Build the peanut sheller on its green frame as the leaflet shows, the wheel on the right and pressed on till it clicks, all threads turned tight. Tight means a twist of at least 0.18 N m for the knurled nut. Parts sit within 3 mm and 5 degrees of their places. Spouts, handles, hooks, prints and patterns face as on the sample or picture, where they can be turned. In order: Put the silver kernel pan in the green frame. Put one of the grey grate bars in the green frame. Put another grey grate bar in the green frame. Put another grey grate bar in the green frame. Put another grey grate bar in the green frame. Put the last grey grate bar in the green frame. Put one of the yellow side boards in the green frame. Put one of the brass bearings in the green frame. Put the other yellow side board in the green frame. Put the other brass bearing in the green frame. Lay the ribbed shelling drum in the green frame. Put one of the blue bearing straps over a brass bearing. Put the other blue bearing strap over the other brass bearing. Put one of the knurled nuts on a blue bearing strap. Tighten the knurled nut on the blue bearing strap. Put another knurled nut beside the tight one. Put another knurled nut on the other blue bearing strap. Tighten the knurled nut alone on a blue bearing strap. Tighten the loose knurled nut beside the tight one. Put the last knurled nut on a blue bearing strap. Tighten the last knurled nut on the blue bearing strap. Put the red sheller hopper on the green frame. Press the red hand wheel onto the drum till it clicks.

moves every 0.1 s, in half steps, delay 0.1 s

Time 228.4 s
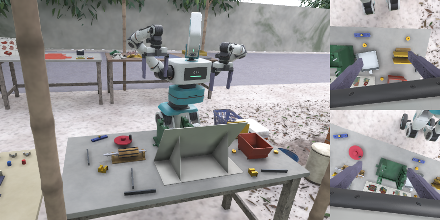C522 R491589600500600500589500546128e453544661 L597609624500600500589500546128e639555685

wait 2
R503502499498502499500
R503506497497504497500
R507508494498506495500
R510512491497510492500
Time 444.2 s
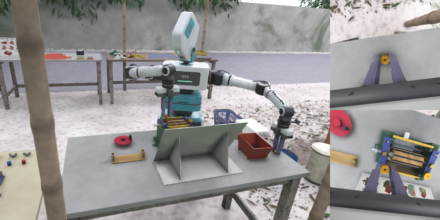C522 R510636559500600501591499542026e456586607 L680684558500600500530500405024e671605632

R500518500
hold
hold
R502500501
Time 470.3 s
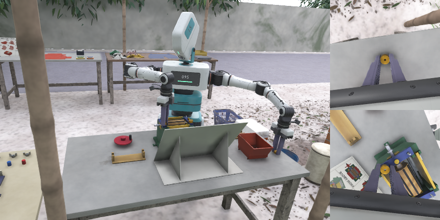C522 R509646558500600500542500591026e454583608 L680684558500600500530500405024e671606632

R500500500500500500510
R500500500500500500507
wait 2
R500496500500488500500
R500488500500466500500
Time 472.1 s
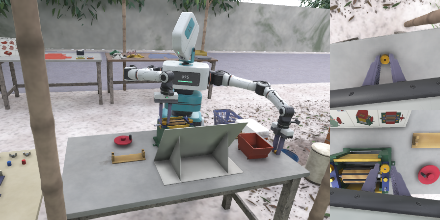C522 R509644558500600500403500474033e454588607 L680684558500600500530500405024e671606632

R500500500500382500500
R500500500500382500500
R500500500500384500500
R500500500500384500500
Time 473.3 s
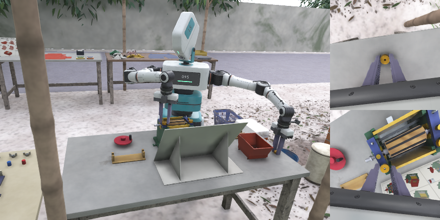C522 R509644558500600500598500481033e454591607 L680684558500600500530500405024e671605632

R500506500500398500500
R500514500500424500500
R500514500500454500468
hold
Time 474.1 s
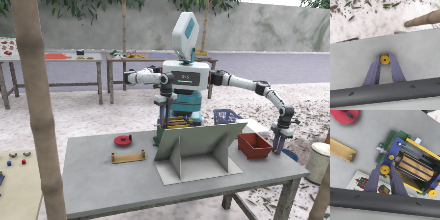C522 R509646558500600500580500560025e454593607 L680684558500600500530500405024e671605632

R500500500500526500500e499490502
R500500500500574500500
R500500500500606500500
R500500500500614500500
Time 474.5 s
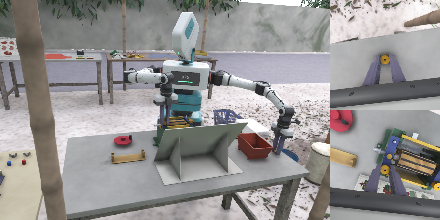C522 R509646558500600500593500537024e454592607 L680684558500600500530500405024e671606632

R500500500500616500500
R500500500500616500500
R500500500500614500500
R500500500500614500500
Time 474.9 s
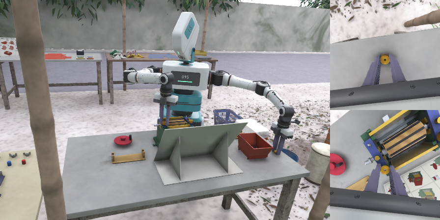C522 R509646558500600500588500452024e454592607 L680684558500600500530500405024e671606632

R500500500500616500500
R500500500500616500500
R500500500500616500500
R500500500500616500500
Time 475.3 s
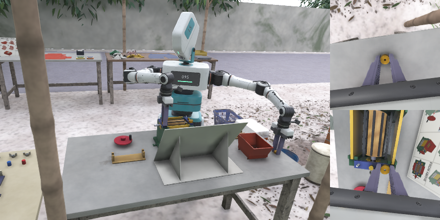C522 R509646558500600500518500402024e453591607 L680684558500600500530500405024e671606632

R500500500500616500500
R500502500500616500500
R500502500500616500500
R501502498500616500500e499488504
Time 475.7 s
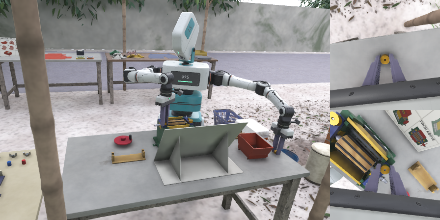C522 R509646558500600500435500424024e453590607 L680684558500600500530500405024e671606632

R501502498500614500500
R501502498500614500500
R500502500500616500500
R500502500500616500500
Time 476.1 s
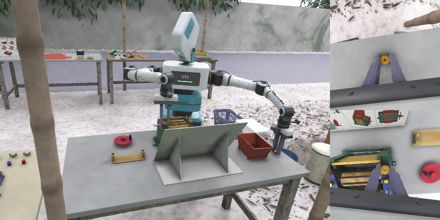C522 R509646558500600500400500502024e454588608 L680684558500600500530500405024e671606632

R500502500500616500500
R500502500500616500500
R500502500500616500500
R500502500500618500500
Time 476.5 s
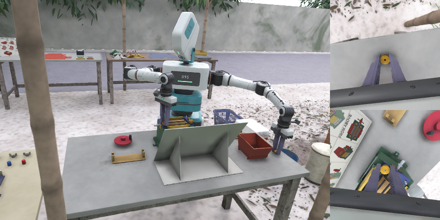C522 R509646558500600500438500579024e453587608 L680684558500600500530500405024e671606632

R500502500500620500500
R500502500500620500500
R500502500500596500500
R500502500500550500500
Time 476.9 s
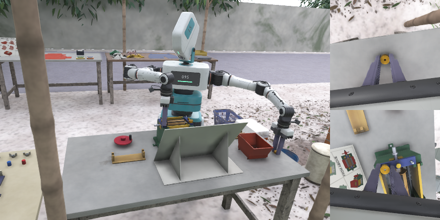C522 R509646558500600500520500598027e454586608 L680684558500600500530500405024e671606632

hold
hold
R498502499500502500510 L500484500
R497502501500502500507 L497466501
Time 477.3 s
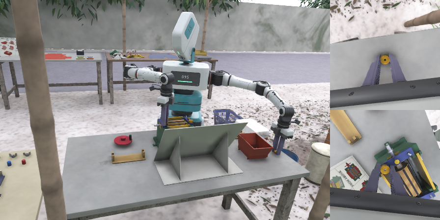C522 R509646558500600500540500592025e454585608 L680684558500600500530500405024e671606632

L486448503500492500500
L472432506500484500500
R500500500 L457422511500474500500
L443420514502466501500e504474510
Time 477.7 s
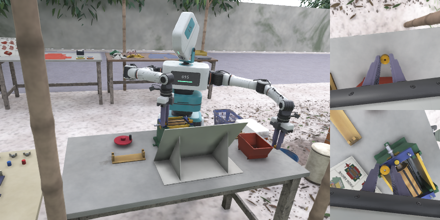C522 R509647558500600500540500591032e453585608 L677673559500600499536499407024e672603634

L429428517502458501500e501474507
L419440519502452501500
L409458522502446501500
R501494498 L403470522501440503500
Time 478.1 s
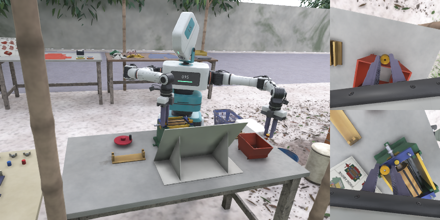C522 R509647558500600500541500591032e454586608 L662657562501600500563499422024e673598636

R500484500 L400478523499438502500
R500468500 L398480524501440503500
R499456497500498500500 L398480524502440501500
R497454492500490500500 L399480522502438501500e481482471
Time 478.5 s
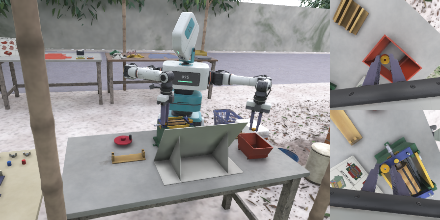C522 R509643558500600500541500591032e454584608 L640652567501600499591499458024e672597634

R486474475500468500500 L400482523501438503500
R476500458500448500500 L400482525499438502500
R473520448500438500500 L399482522499438502500
R472528446500436500500 L399480522501438503500
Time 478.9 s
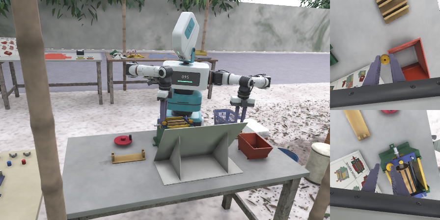C522 R506637552500600500519500598032e457582608 L617647572501600499600499504024e667593626

R474538453499442502500 L400480523501438503500
R478546459497450501500 L400480523500438500500e451472455
R484540470498462499500 L400480525500438500500e445470454
R490528481498476499500 L400480525499438502500e440472457
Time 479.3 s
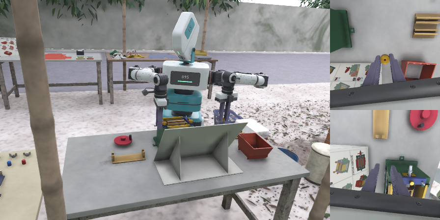C522 R501645542500600501475499597032e462587605 L595643577501600500587499549024e657589616

R496514490497488501500 L400480523501438503500e434466461
R499504497 L400480523501438503500e429468463
R500500500 L399480522499438502500e423472465
L399482522499438502500e419468472
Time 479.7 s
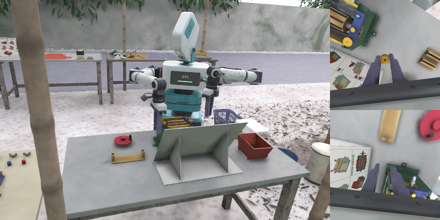C522 R500649539500600500464500593032e463589604 L572638582501600500555499584024e642581606

L400482523499438502500
L405484522499440502500
L425500520500454500500e433450501
L448518516500468500500e445404534
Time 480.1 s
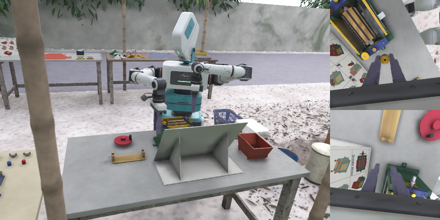C522 R500649539500600500464500593032e462590604 L550635586500600500511500599024e623574600

L473524504499482502500e464410542
L493526497499492504500e487462523
L501518496
L503506499
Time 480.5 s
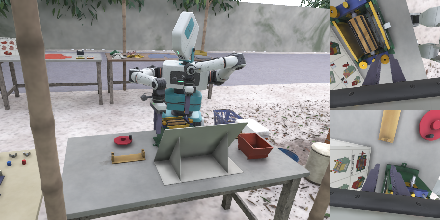C522 R499649539500600500464500593032e462589604 L542640588500600500495500600024e614559606

hold
hold
L502508501
L502514501
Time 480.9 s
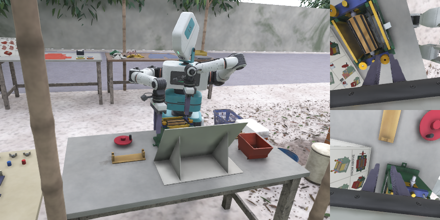C522 R500649539500600500464500593032e462590604 L543640588500600500495500600024e614560606

L500514500
L500512500
hold
hold
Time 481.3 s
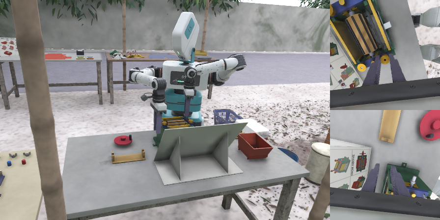C522 R500649539500600500464500593032e462590604 L543643588500600500495500600024e614561605

hold
L500500500
L500504500
L500508500
L500510500500508500500e496500499
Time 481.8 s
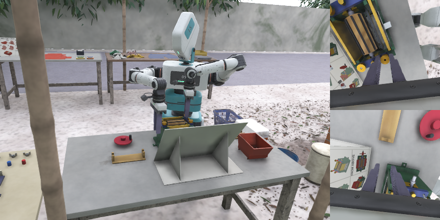C522 R500649539500600500464500593032e462590604 L543644588500600500495500600024e614561605

L500506500500550500500e500508494
L498504499500592500500
L498504499500612500500
L499504502500616500500e506530485
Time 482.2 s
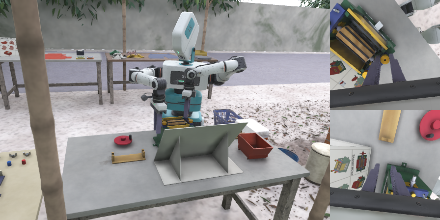C522 R500649539500600500464500593032e462589604 L543645588500600500541500591024e615563604

L499504502500616500500
L499504502502616501500
L499504502502616501500e503528488
L499504502500616500500
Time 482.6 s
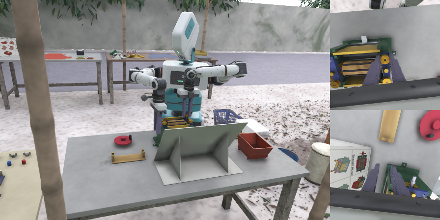C522 R500649539500600500464500593032e462589604 L543645588500600500597500526024e617570600

L499504502500616500500
L499504502500616500500e501524492
L500504500500616500500
L500504500501616498500e501522492
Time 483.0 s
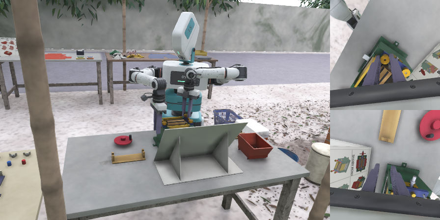C522 R500649539500600500464500593032e462590604 L543645588500600500582500442024e617575599

L502504501500616500500
L502504501500616500500e500520494
L502504501501616498500
L500504500500616500500
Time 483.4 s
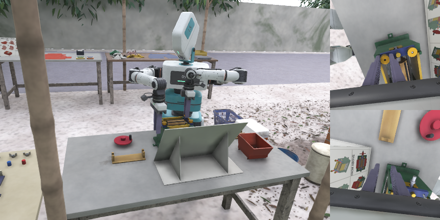C522 R500649539500600500464500593032e462589604 L543645588500600500507500400024e617580597

L500504500500616500500e500518496
L500504500500614500500
L501504498500614500500
L501504498500616500500e500518496
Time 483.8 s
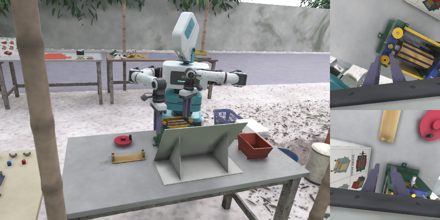C522 R500649539500600500464500593032e462590604 L543645588500600500428500431024e617584596

L501504498500616500500
L501504498500608500500e499512497
L501504498500568500500
hold
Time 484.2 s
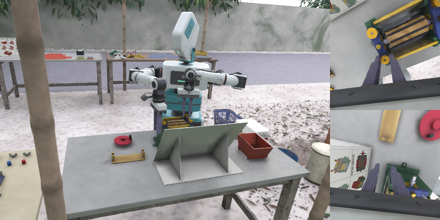C522 R500649539500600500464500593032e462589604 L543645588500600500400500504024e617587595

L501504498500504500500
hold
L501504498500500500510
L501504498500500500508
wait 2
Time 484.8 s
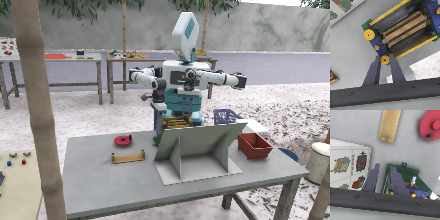C522 R500649539500600500464500593032e462589604 L543645588500600500400500509024e617588595

L500500500500496500500
L500490500500478500500
L500482500500456500500
L500486500500428500500
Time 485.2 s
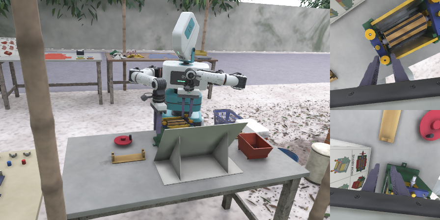C522 R500649539500600500464500593032e462589604 L543645588500600500400500501032e617587595

L499494502500404500500e500480504
L500500500500394500500
L500500500500390500500
L500500500500390500500e502482505
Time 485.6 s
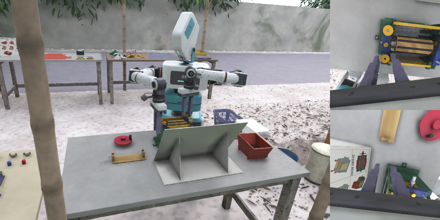C522 R500649539500600500464500593032e462589604 L543643588500600500428500431032e617583596

L500500500501392498500
L500500500500392500500
L500500500500390500500e501478507
L500500500500390500500
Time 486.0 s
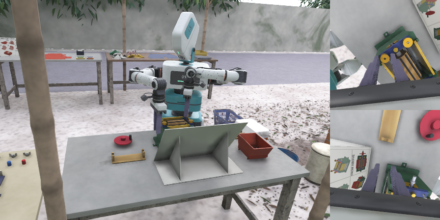C522 R500649539500600500464500593032e462589604 L543643588500600500493500400032e617580597

L500500500500392500500
L500500500500392500500e499478508
L500500500500390500500
L500500500500390500500
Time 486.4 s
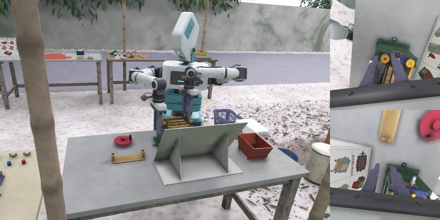C522 R500649539500600500464500593032e462590604 L543643588500600500569500428032e617575599

L500500500500392500500e496474509
L500500500500392500500
L500500500500390500500
L500500500500390500500e497474512
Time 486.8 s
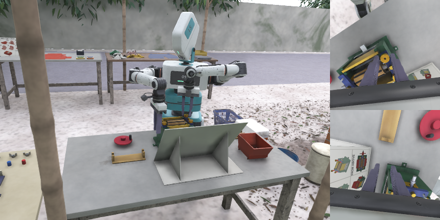C522 R500649539500600500464500593032e462589604 L543643588501600500600499504032e616570601

L500500500500392500500
L499500502499392502500
L500502500499396502500e496472516
L501508498500416500500
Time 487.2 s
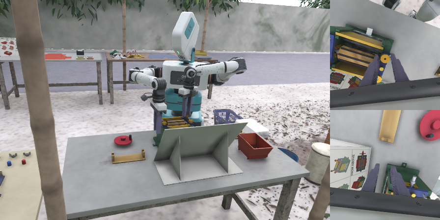C522 R500649539500600500464500593032e462589604 L543643588500600500564500577032e615565603

L500514500500442500468
L500512500500472500500
L500504500500492500500
hold
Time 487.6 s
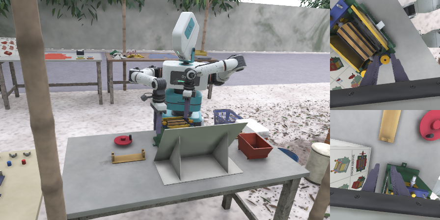C522 R500649539500600500464500593032e462589604 L543645588500600500523500597032e614562605

hold
hold
L500500500500508500500
L500500500500550500500
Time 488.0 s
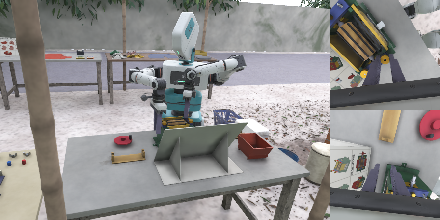C522 R500649539500600500464500593032e462589604 L543645588500600500522500598024e614562605

L500500500500594500500e507522488
L500500500500612500500
L500500500500614500500
L500500500500614500500e506526490
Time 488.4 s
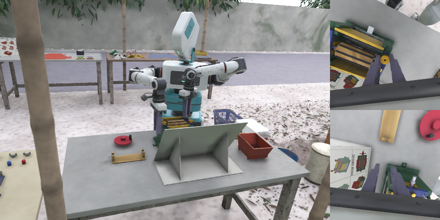C522 R500649539500600500464500593032e462589604 L543645588500600500573500568024e615566602

L500500500500616500500
L500502500500616500500
L500502500500616500500e502522490
L500502500500616500500
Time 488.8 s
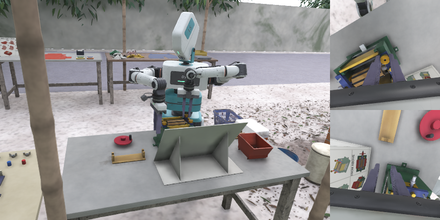C522 R500649539500600500464500593032e462589604 L543645588500600500597500476024e617573599

L500502500500616500500
L500502500501614498500e500520494
L500502500500614500500
L500502500500616500500
